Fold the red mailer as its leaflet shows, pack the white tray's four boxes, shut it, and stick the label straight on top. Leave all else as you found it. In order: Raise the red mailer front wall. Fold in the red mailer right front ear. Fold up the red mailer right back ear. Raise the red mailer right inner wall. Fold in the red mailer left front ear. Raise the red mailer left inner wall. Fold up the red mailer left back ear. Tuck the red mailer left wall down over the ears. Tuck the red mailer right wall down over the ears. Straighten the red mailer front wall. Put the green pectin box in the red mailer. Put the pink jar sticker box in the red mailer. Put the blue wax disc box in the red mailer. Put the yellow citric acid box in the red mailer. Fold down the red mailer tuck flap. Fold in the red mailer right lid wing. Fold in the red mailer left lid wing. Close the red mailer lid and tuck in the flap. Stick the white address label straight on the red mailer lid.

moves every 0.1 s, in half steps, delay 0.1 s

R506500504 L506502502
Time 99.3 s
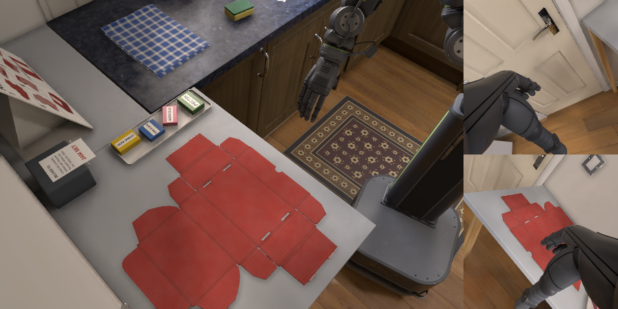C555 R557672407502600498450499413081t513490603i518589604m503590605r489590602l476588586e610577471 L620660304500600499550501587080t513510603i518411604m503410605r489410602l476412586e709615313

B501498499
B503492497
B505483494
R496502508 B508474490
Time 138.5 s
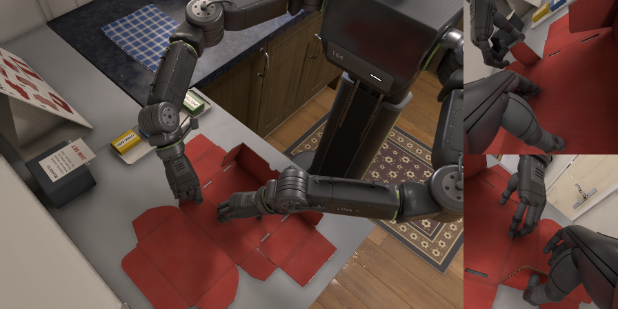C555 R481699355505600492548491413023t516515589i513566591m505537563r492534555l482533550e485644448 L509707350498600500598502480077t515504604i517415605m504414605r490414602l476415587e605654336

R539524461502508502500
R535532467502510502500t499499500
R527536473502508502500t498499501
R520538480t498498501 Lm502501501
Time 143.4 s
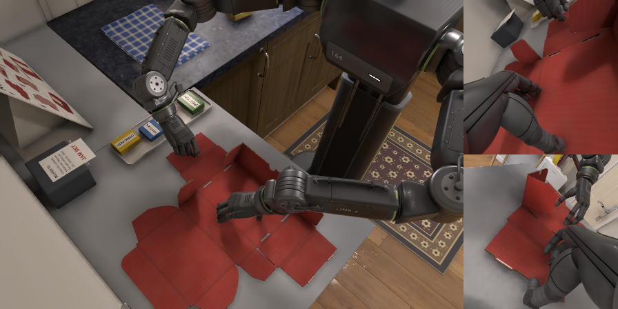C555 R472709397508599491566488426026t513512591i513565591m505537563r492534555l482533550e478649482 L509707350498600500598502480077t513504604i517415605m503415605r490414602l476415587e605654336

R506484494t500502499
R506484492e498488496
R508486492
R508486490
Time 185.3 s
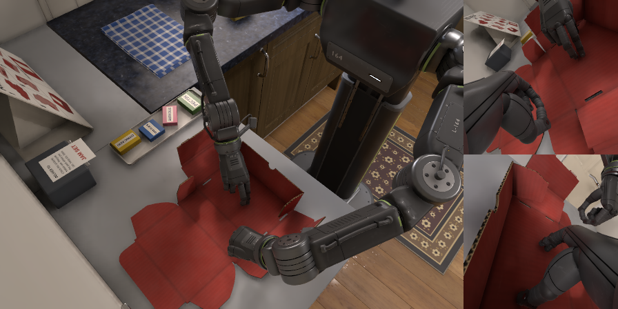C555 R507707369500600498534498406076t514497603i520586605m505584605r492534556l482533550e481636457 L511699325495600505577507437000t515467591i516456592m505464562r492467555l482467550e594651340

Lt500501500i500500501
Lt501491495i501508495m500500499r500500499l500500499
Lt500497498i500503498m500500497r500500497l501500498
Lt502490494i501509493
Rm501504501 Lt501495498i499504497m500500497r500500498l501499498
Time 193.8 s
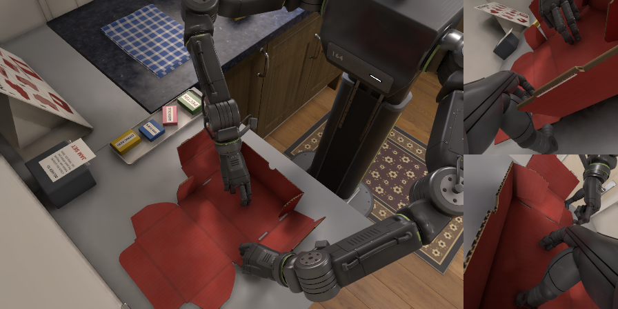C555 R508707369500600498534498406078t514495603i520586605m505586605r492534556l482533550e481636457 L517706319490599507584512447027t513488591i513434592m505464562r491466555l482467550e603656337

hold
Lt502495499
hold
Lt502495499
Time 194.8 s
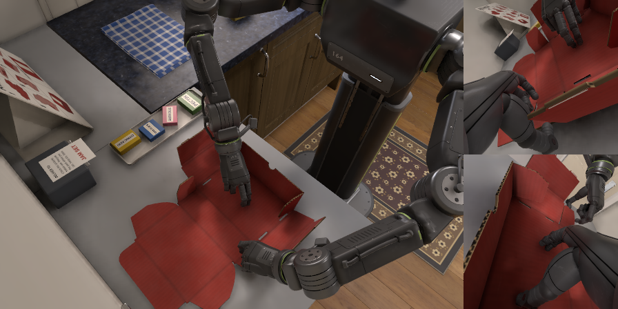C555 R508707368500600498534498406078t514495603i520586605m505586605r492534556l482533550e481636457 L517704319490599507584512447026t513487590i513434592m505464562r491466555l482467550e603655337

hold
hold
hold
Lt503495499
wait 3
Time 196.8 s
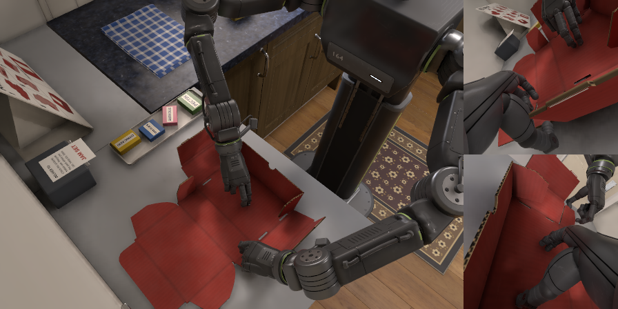C555 R508707368500600498534498406078t514494604i520586605m505585605r492534556l482533550e481636457 L517704319490599507584512447025t514486590i513434592m505464562r491466555l482467550e603655337

Rm502502502 L486486516
L478474524
L469466533
L461472541t500497500i500502500
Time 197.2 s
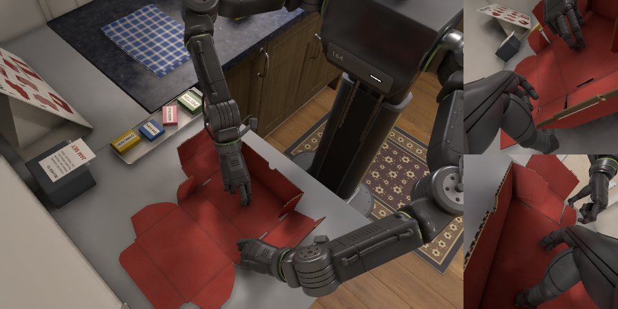C555 R508707368500600498534498406078t514495604i520586605m505586605r492534556l482533550e481636457 L515701321490599507584512447025t515487590i513434592m505464562r491466555l482467550e602653337

L459484539500504498500t498496500i501506499m500500499r500500499e468486511
L459496537498508498500t498496499i501506498m500500498r500500498l501500498e458490517
Rm501500501 L459504537498512496500t499494499i501506498m500500497r500500498e446490523
L457508537498512496500t500494499i501505499m500500497r500500498l501500498
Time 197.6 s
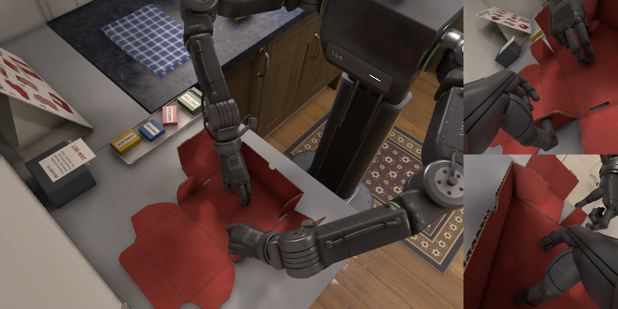C555 R507707369500600498534498406077t514496604i520586605m506587606r492534556l482533550e481636457 L508699328491599507583511445018t514483590i514440590m505464561r491466554l482467549e596652339

L457514537498512496500t500494499i501505499r500500498
L461524533496512498500t500493499i500505499m500500498l500499498
Rm501500501 L467534527496512498500t500496499i500502500r500499498
L476538522496510498500t500499500i500500501r500499499
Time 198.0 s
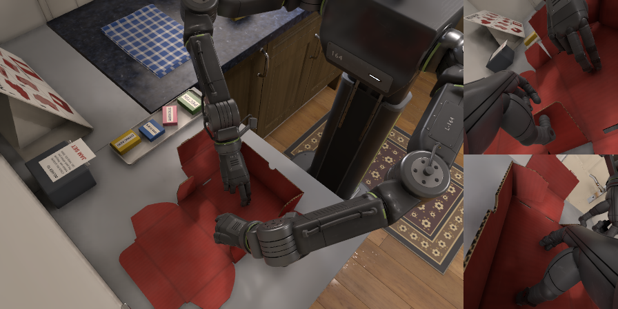C555 R507707369500600498534498406077t514496604i520586605m506586605r492534556l482533550e481636457 L502701333494600506579509439009t514477589i515446589m505463558r491466552l482467547e589652343

L482540514498506498500t500499500i500501501m500500501l500500501
Rm500499501 L488536510t500498500i500502500r500500501
L494528504t501496500i501504500
L498520502t501496499i501504499
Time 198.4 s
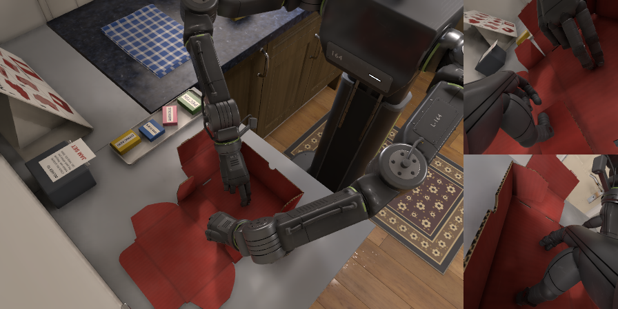C555 R507707369500600498534498406077t514496604i520586605m506587605r492534556l482533550e481636457 L498707336495600505576507436006t514474589i515447590m505464558r492465551l482466547e582654349

Lt501495499i501504499
L502502500t500502502i499497502m500500504r500501504l501501503
L504490498t500504503r500501503
Rm501498501 L508478492t499505503i499497502
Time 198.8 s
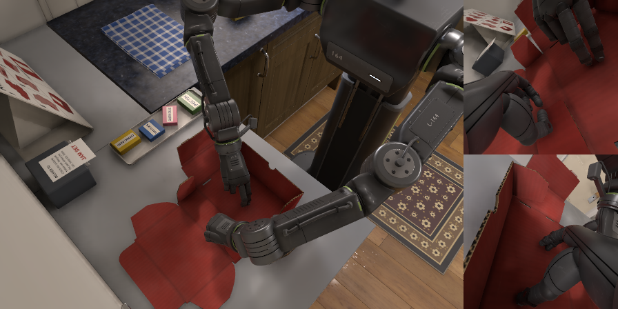C555 R508707369500600498535498406077t514496604i520586605m505586605r492534556l482533550e481636457 L498709337495600505576507436002t515471589i515449591m505464561r492466554l482467549e581655350

L516464484t500505503r500500501l500500501
L525456474t500503502
L533456467
L539464461
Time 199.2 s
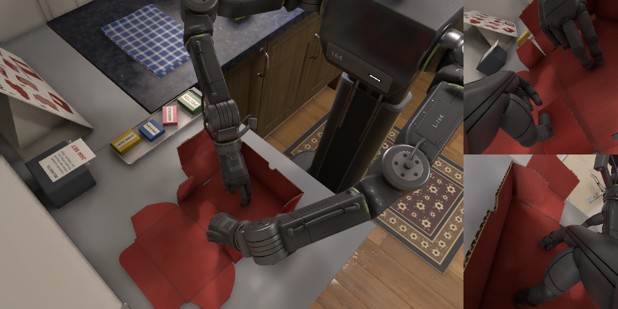C555 R508707369500600498534499406077t514496604i520586605m505586605r492534556l482533550e481636457 L501703334495600504576507436008t515476592i515447592m505464562r492466555l482467550e585652346

L543476459t500498499
L543488461t500494498i500503500
Rm500498502 L537498469t500494497i500504498r500500499l500500499
L526502481t500500499i500501500r500499500l501500500
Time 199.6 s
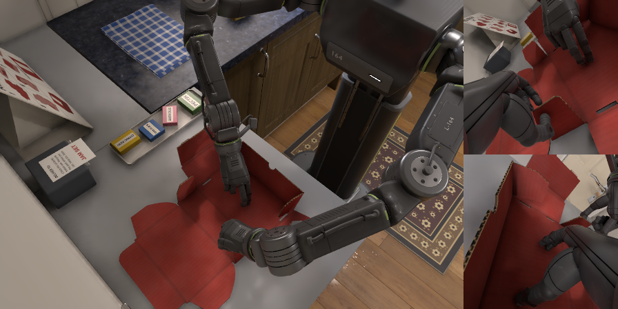C555 R508707369500600498534499406078t514496604i520586605m505586605r492534556l482533550e481636457 L507699327495600505576507436004t515473591i515449592m505464562r492466556l482467550e591651342

Lt500501500i500501500r500499500l501500500
Rm501497502 Lt501494497i502508497m500500499r500500499l500500499
Lt502485492i503515491m500500497r500500497l500500498
hold
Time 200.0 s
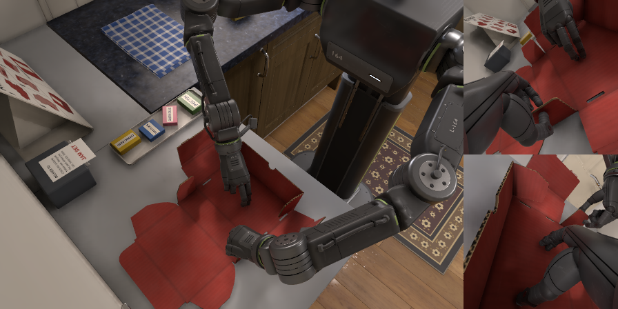C555 R508707369500600498535498406077t514496604i520586605m505586605r492534556l482533550e481636457 L510699325495600505576507436002t515472590i516452591m505463561r492466555l482467550e592651341

Lt502484491i501508495m500500497r500500498l501500498
Lt503483490i502509494r500500498l501500498
Lt503482489i502511493m500500497r500500498
Lt503481488i503514492r500500498l500500498
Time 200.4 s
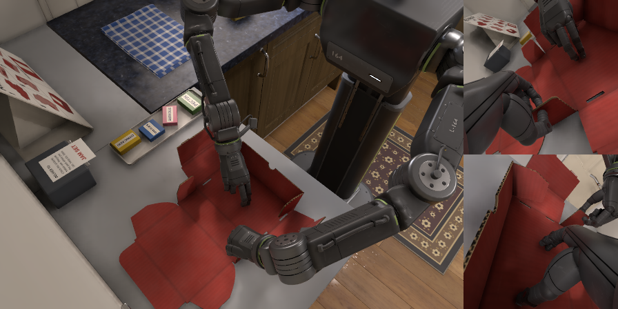C555 R508707369500600498534498406078t514496604i520586605m505586605r492534556l482533550e481636457 L510699325495600505576507436000t514470590i517457588m505463558r492466552l483467547e592651341

Lt503480488i503514491m500500498r500500498l500500498
Lm500500498r500500498
hold
Lm500500498r500499498l500499499
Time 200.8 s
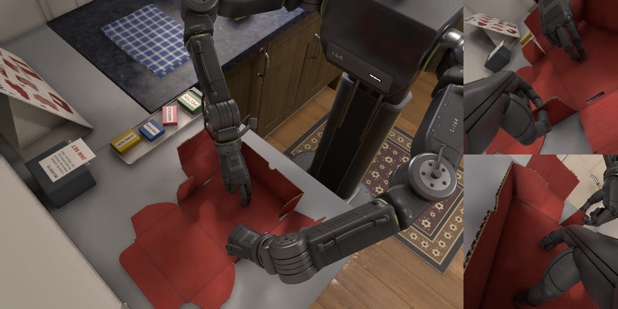C555 R508707369500600498534498406077t514496604i520586605m505586605r492534556l482533550e481636457 L510699325495600505576507436000t514469591i516457589m506463554r492466549l482467544e592651341

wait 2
L506500504498502500500e512494494
Rm501496502 L512496510494502502500e530492483
L522492520492504502500i503515489r499499499l500499499
L529492529488504502500
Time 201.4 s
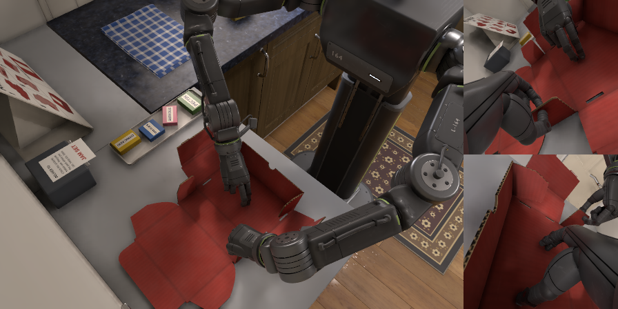C555 R508707368500600498534498406078t514496604i520586605m506586605r492534556l482533550e481636457 L510698326495600503576506435000t514469591i516457589m506463553r492465548l482466544e594650340

L537498535486504502500
L541504539482506504500
Rm499497502 L543512543480506504500
L543520543480508504500
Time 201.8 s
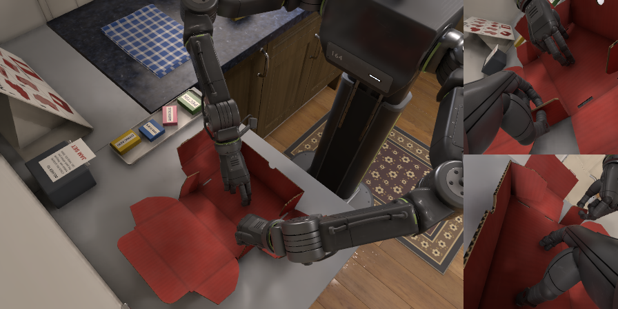C555 R508707369500600498535498406078t514495604i520586605m507586605r492534556l482533550e481636457 L515697330493600495575502433000t512469590i516457590m506463553r491464547l482465543e605649335

L541528541480506504500
Rm499497502 L539536539482506502500
L533538531484506502500t506482488i504516487r500499500e536500493
Rt502501500m499496502 L528538525486506502500
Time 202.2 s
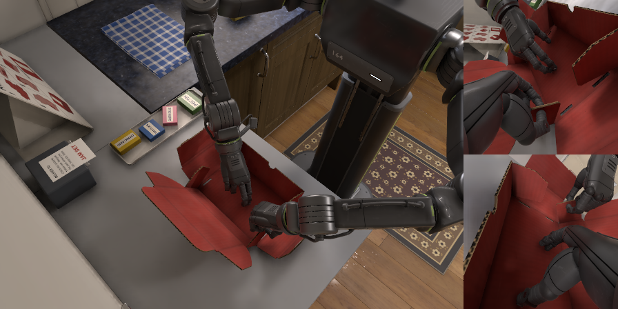C555 R508707369500600498535498406078t513496604i520586605m506586605r492534556l482533550e481636457 L523700337489598481572495431000t513469590i516457590m506463553r491464547l482465543e616649332

L518532516488504502500
L514526512490504500500
L508518508
hold
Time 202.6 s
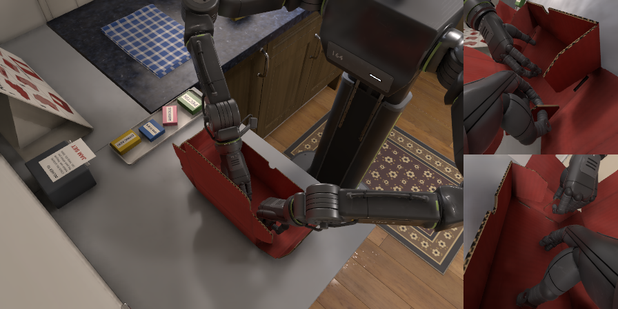C555 R508707369500600498535498406078t513495604i520586605m506586605r492534556l482533550e481636457 L526704340487596474570490430000t514469590i516457590m506462551r491464547l482465543e619649331

Rt502501500
hold
hold
hold
Rm498497501
